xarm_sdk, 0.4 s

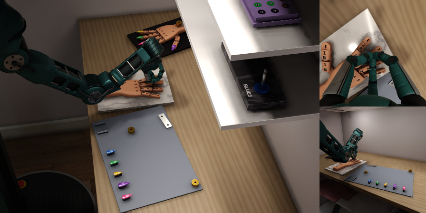R 562 195 52, 24 9 -97, 47 -88 3, 0, tips 0 -7 153, 7 4 154, -6 4 152. Base. Camera 336 -1238 1389, 12 69 -72, 99 -17 0
arm.set_servo_cartesian([561.6, 194.8, 52.1, 178.2, -14.8, 28.7])
arm.set_gripper_position(0)
arm.move_thumb(0.0, -7.4, 153.1)
arm.move_index(6.7, 3.9, 153.7)
arm.move_middle(-6.1, 3.5, 151.8)
base.move(0.0, 0.0, 0.0)

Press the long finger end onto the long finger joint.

arm.set_servo_cartesian([560.0, 193.0, 33.4, 178.1, -14.2, 28.6])
arm.move_thumb(0.0, -1.7, 150.5)
arm.move_index(-0.9, 0.1, 149.9)
arm.move_middle(-1.7, 0.4, 149.5)
base.move(0.2, 0.0, 0.0)
